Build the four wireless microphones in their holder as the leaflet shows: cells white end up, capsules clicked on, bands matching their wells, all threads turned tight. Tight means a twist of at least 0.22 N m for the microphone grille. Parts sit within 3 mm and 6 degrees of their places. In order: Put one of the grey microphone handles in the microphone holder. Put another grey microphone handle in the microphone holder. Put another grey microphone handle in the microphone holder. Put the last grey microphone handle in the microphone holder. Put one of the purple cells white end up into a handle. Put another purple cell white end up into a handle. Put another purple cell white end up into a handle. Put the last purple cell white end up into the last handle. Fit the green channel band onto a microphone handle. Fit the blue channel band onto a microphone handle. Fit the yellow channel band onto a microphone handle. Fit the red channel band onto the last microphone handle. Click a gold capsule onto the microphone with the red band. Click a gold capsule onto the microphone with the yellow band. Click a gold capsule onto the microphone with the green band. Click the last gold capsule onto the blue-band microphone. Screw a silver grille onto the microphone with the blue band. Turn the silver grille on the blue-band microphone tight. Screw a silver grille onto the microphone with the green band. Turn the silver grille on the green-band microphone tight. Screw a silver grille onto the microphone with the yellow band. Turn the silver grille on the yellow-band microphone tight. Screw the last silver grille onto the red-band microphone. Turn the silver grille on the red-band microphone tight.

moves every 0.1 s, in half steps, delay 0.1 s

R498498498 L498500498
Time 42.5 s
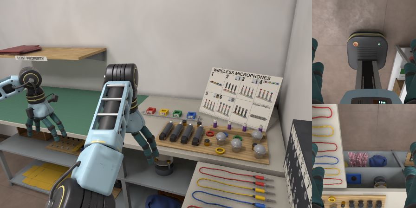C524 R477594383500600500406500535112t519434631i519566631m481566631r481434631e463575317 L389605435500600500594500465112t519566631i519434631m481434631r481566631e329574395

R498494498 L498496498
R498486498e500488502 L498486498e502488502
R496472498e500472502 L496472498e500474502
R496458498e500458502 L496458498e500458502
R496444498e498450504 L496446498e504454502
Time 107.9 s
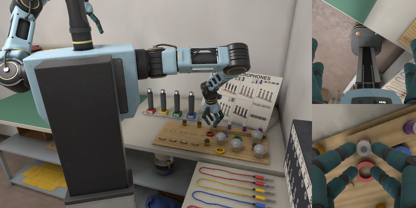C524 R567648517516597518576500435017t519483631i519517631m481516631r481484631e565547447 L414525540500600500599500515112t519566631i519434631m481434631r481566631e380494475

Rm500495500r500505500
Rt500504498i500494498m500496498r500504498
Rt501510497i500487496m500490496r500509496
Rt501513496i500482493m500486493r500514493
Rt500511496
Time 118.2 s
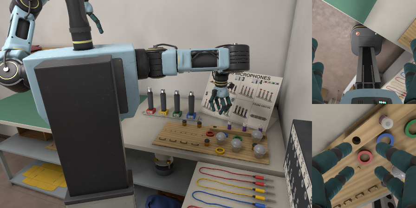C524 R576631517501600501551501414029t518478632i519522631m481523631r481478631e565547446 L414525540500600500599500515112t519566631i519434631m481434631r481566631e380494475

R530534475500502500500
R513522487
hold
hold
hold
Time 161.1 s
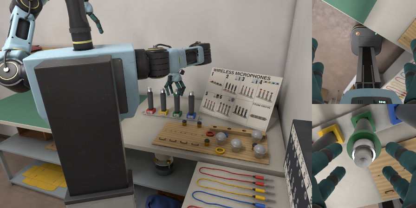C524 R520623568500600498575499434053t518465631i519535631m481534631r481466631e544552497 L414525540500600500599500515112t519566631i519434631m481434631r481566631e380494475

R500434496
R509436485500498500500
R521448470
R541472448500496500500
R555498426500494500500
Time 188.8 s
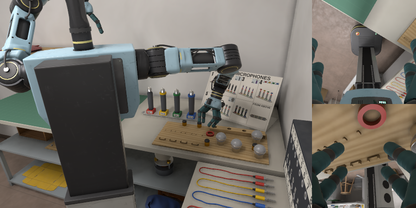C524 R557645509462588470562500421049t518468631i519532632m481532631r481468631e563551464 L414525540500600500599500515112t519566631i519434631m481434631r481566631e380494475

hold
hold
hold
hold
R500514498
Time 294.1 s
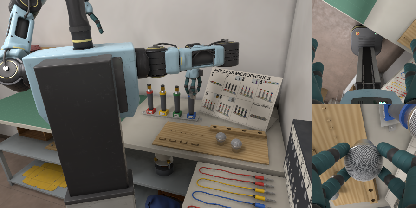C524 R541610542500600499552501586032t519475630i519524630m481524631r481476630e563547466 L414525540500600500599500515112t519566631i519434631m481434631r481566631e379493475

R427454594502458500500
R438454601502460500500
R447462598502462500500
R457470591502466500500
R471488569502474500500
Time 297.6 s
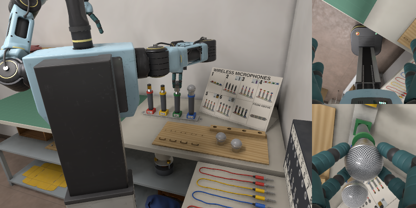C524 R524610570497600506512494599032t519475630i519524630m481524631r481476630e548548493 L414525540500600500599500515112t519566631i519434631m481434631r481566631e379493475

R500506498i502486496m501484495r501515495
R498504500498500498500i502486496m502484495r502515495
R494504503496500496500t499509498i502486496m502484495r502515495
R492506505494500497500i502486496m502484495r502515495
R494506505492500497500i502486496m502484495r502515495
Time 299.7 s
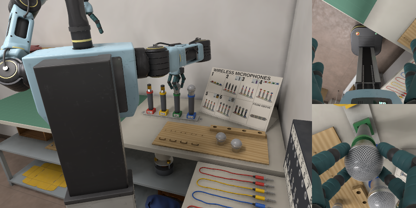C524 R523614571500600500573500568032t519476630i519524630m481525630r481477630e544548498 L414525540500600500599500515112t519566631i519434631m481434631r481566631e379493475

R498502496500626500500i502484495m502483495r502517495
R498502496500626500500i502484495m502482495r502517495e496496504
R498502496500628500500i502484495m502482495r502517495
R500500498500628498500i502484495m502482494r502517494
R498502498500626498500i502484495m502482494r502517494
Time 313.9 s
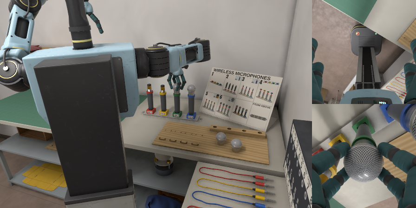C524 R523615571500600499550499413033t519476630i519525630m481523630r481476630e543549498 L414525540500600500599500515112t519566631i519434631m481434631r481566631e379493475

R500498496500628498500
R500498496500628498500
R498498498500628500500e496494504
R498498498500628500500
R498498496500628500500
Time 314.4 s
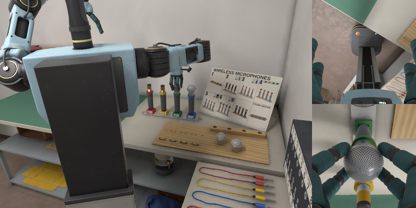C524 R523615571500600499455499411033t519476630i519525630m481523630r481476630e544549498 L414525540500600500599500515112t519566631i519434631m481434631r481566631e379493475

R498498496500628500500
R500498496500628500500
R500498496500628500500
R500498496500628500500
R498498496500628500500
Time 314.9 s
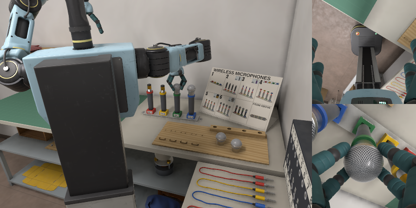C524 R523616571499600500401499489033t519476630i519525630m481523630r481476630e544548498 L414525540500600500599500515112t519566631i519434631m481434631r481566631e379493475

R498498498500628500500
R498498498500620500500t499507498i501485496m501488496r501514496
R498498498500578500500t500502500i500495499m500496499r500505499e496492502
R498498496500526500500t500499500i500501500m500501500r500499500
R498498496500462500500t500497500i500503500m500503500r500497500
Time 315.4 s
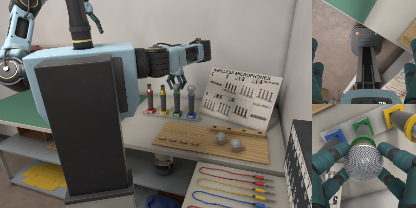C524 R523616571500600501430500571034t519475630i519525631m481523630r481475630e544548498 L414525540500600500599500515112t519566631i519434631m481434631r481566631e379493475

R498498496500414500500t500496500i500504500m500504500r500496500
R500498498500386500500
R500498498500378500500
R498498498500376500500m500503500
R498498496500374500500t500499500i500501500r500499500
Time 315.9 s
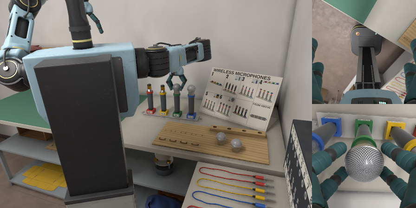C524 R523616571499600500402499521042t519471630i519529631m481527630r481471631e544548498 L414525540500600500599500515112t519566631i519434631m481434631r481566631e379493475

R498498496500374500500i500501500r500499500
R498498496500374500500
R498498498500374500500t499499501m500501501r500499501
R498498498502374500500t499499501m500501501
R498498498502376500500i500501501m500501501
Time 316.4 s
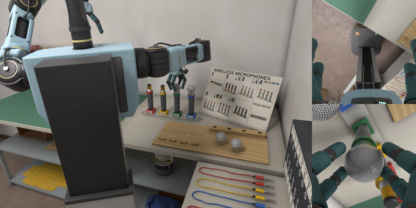C524 R523616571499600499428499431044t519470630i519530631m481530630r481470631e544549498 L414525540500600500599500515112t519566631i519434631m481434631r481566631e379493475

R498498496502376500500i500501500e498496502
R498498496500376500500
R498498498500374500500
R498496498500374500500
R500496498502374500500
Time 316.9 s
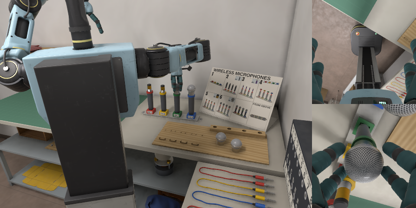C524 R523616571500600499517499401046t518469631i519531631m481531631r481469632e543549498 L414525540500600500599500515112t519566631i519434631m481434631r481566631e379493475

R500498496502376500500
R500498496502376500500
R498498496500374500500
R498498498500374500500e496494502
R498498498500374500500
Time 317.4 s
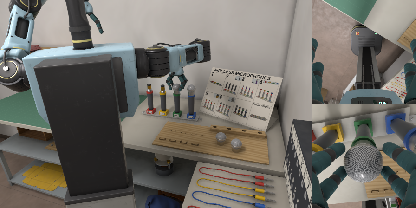C524 R523615571500600499591499458046t518469631i519531631m481531631r481469632e544549498 L414525540500600500599500515112t519566631i519434631m481434631r481566631e379493475

R498498498502376500500
R498498496502376500500
R500498496500376500500
R500498496500374500500
R498498498500374500500
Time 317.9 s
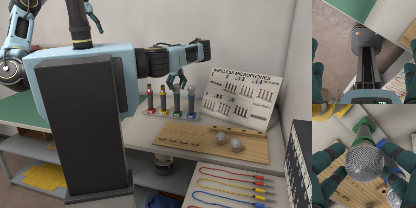C524 R523616571501600500586499552046t518469631i519531631m481531631r481469632e544549498 L414525540500600500599500515112t519566631i519434631m481434631r481566631e379493475

R498498498500374500500
R498498498500382500500t500506500i500494501m500494500r500506500
R500498496500412500500t500511500i500489501m500489500
R500498496500448500500t500505500i500490500m500495500r500506500
R500498496500476500500t500500499i500494500m500499500r500506500
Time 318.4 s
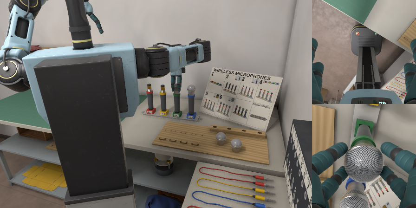C524 R523616571500600500512500599037t519474631i519527631m481527631r481473632e544549498 L414525540500600500599500515112t519566631i519434631m481434631r481566631e379493475

R498498498t500504498i500495498m500494498r500506498
Rt500510497i500488496m500486496r500513496
Rt500515496i500480493m500479493r500520493
Ri500479493m500478493r500520493
Ri500480493m500479493
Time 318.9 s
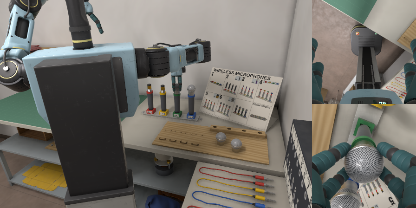C524 R523616571500600500501500600031t519477630i519524631m481524631r481476631e544549498 L414525540500600500599500515112t519566631i519434631m481434631r481566631e379493475

hold
R498494496t499511497i500484495m500483495r500516495
R497492494t499508498i500487496m500487496r500513496
hold
hold
hold
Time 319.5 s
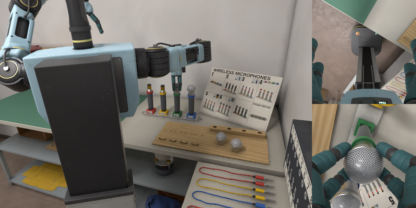C524 R523616571500600500502500600030t519477631i519523631m481524631r481476631e544549498 L414525540500600500599500515112t519566631i519434631m481434631r481566631e379493475

R498496496500544500500i500488496m500488496r500512496
R498496496500588500500t500507498i500489497m500489497r500511497e495496507
R498496498500616500500m500488497
R498496498500624500500t499508498i500488496m500487496r500512497
R498496496500626500500t499509498i500487496m500486496r500513496
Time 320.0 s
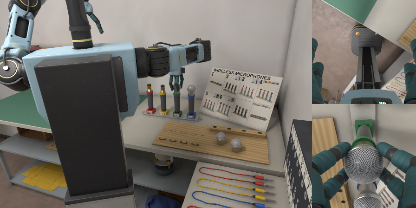C524 R523615571500600500551500586030t519477630i519523631m481524631r481476631e544549498 L414525540500600500599500515112t519566631i519434631m481434631r481566631e379493475

R498496496500626498500i500486496
R498496496500626498500
R498496496500626500500i500487496
R498496496500626500500e495494507
R500496496500626500500
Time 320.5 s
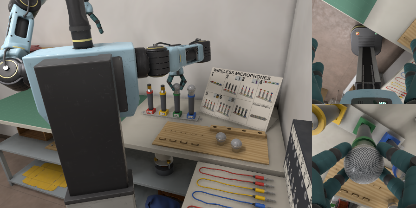C524 R523616571500600500600500506030t519477631i519523631m481524631r481476631e544549498 L414525540500600500599500515112t519566631i519434631m481434631r481566631e379493475

R498496496500626500500
R498496496500622500500
R498496496500604500500
R498496498500584498500
R498496498500570498500
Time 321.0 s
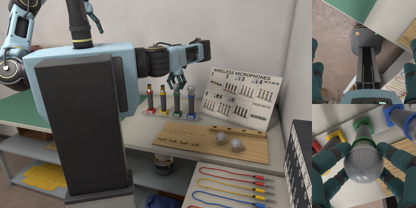C524 R523616571500600499566500425029t519477631i519523631m481524631r481476631e544549498 L414525540500600500599500515112t519566631i519434631m481434631r481566631e379493475

R498496496500566500500
R498496496500564500500
R498496496500564500500
R498496496500564500500
R498496496500564500500t499505499i501492498m501491498r501508498
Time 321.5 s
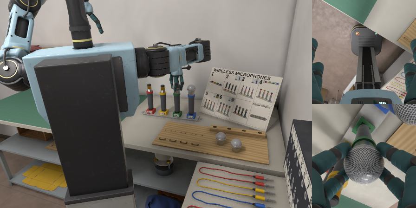C524 R523616571500600499521499402029t519477631i519523631m481524631r481476631e544549498 L414525540500600500599500515112t519566631i519434631m481434631r481566631e379493475

R498496496500564500500m501491498r501508498
R498496496500564500500i501491498r501508498
R498496498500564500500m501490497r501508498
R498496498500564500500t500507498i501490497m501489497r501510498e495494507
R498496496500564500500t500508498i501489496m501487496r501511497
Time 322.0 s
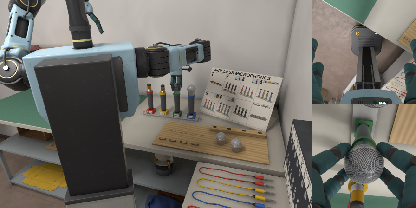C524 R523616571500600499472499404030t518477631i519523631m481524631r481476631e544549498 L414525540500600500599500515112t519566631i519434631m481434631r481566631e379493475

R498496496500562500500t500509498i501487496m501486496r501512497
R498496496500550500500i501488496m501486496r501512497
R498498496500482500500m501487496
R498496496i501488497m501487496
hold
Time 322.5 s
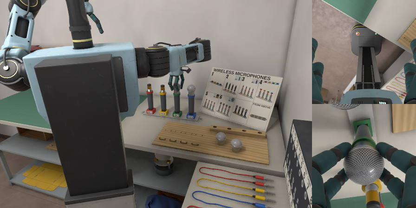C524 R523616571499600499452499412028t519478631i519522631m481523631r481477631e544548498 L414525540500600500599500515112t519566631i519434631m481434631r481566631e379493475

hold
hold
Rt500504499i500493498m500493498r500507498
Rt500501500i500499500m500499500r500501500
Rt500498500i500502500m500502500r500498500
Rt500496500i500504500m500504500r500496500
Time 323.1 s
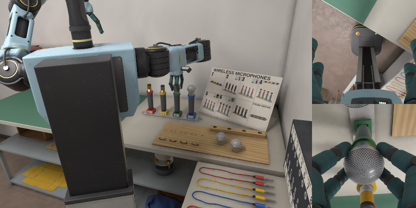C524 R523616571499600499457499410030t519478631i519523631m481524631r481476631e544548498 L414525540500600500599500515112t519566631i519434631m481434631r481566631e379493475

Rt500490500i500509500m500509500r500491500
Rt499490500i500510500m500509500r500491500
Rt499492500
Rt499498500i500503500m500502500r500498500
hold
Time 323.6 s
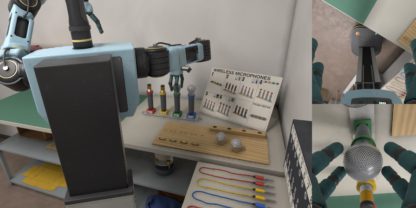C524 R523615571499600499457499410051t519466631i519533631m481533631r481466631e544548498 L414525540500600500599500515112t519566631i519434631m481434631r481566631e379493475

R498498498i500499500r500501500
R498488498
R498468496
R498446496
R500424496
R500420498
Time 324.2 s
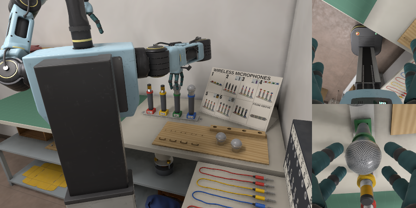C524 R523611571499600499457499410050t518467631i519533631m481533631r481467631e544547498 L414525540500600500599500515112t519566631i519434631m481434631r481566631e379493475

R498428498
R498448498
R498472496
hold
hold
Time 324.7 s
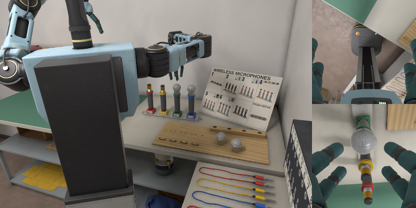C524 R523598571499600499457499410050t518467631i519533631m481533631r481467631e544543497 L414525540500600500599500515112t519566631i519434631m481434631r481566631e379493475

hold
hold
R498498498
R498500498
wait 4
B503506496
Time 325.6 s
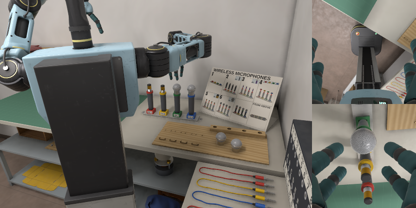C524 R523598571499600499457499410050t518467631i519533631m481533631r481467631e544543497 L414525540500600500599500515112t519566631i519434631m481434631r481566631e379493475

B509518488
B516531479
B522541473
B526548469
B527550467
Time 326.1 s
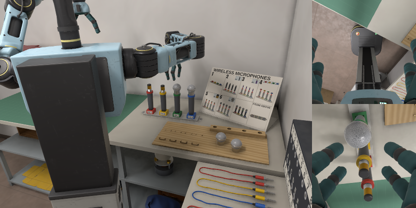C524 R517598571499600499451499413050t518467631i519533631m481533631r481467631e535543496 L406525547500600500600500508112t519566631i519434631m481434631r481566631e369493483

B525547469
B521540473
B516530480
B509517489
hold
